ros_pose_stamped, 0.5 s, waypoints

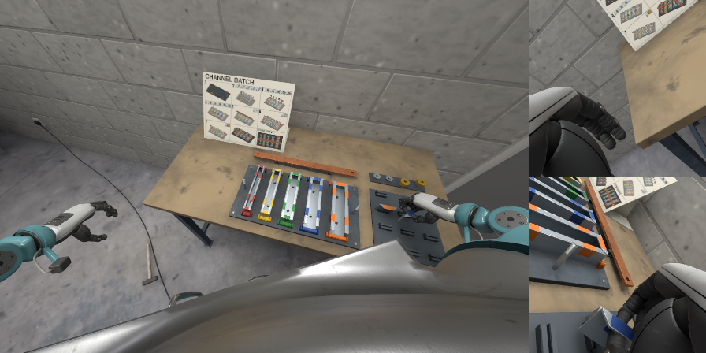R 216 -532 89, 13 -2 -99, 96 25 12, 0, tips 17 40 105, 19 54 107, 6 44 67. L 401 380 136, 13 -3 -99, -96 26 -14, 50, tips 15 -14 125, 21 -79 126, 4 -79 125. Base. Head -15 55. Camera 109 -19 639, 55 -15 -82, -26 -97 0
right_pose: {position: {x: 0.2164, y: -0.5323, z: 0.0887}, orientation: {x: 0.612, y: 0.788, z: 0.030, w: 0.058}}
right_gripper: {position: 0.0000}
right_thumb: {thumb_x: 0.0175, thumb_y: 0.0397, thumb_z: 0.1055}
right_index: {index_x: 0.0189, index_y: 0.0540, index_z: 0.1072}
right_middle: {middle_x: 0.0064, middle_y: 0.0438, middle_z: 0.0667}
left_pose: {position: {x: 0.4014, y: 0.3798, z: 0.1364}, orientation: {x: -0.606, y: 0.793, z: -0.053, w: 0.044}}
left_gripper: {position: 0.0499}
left_thumb: {thumb_x: 0.0154, thumb_y: -0.0145, thumb_z: 0.1246}
left_index: {index_x: 0.0211, index_y: -0.0794, index_z: 0.1257}
left_middle: {middle_x: 0.0044, middle_y: -0.0794, middle_z: 0.1254}
base: {forward: 0.0000, left: 0.0000, turn_left: 0.000}
head: {pan: -0.261, tilt: 0.961}

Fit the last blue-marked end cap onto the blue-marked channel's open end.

right_pose: {position: {x: 0.2386, y: -0.4103, z: 0.0926}, orientation: {x: 0.244, y: 0.967, z: 0.056, w: 0.047}}
right_gripper: {position: 0.0006}
right_thumb: {thumb_x: 0.0176, thumb_y: 0.0416, thumb_z: 0.1044}
right_index: {index_x: 0.0189, index_y: 0.0526, index_z: 0.1066}
right_middle: {middle_x: 0.0063, middle_y: 0.0437, middle_z: 0.0666}
left_pose: {position: {x: 0.4015, y: 0.3798, z: 0.1364}, orientation: {x: -0.606, y: 0.793, z: -0.054, w: 0.044}}
left_gripper: {position: 0.0505}
left_thumb: {thumb_x: 0.0154, thumb_y: -0.0144, thumb_z: 0.1247}
left_index: {index_x: 0.0206, index_y: -0.0788, index_z: 0.1257}
left_middle: {middle_x: 0.0043, middle_y: -0.0802, middle_z: 0.1254}
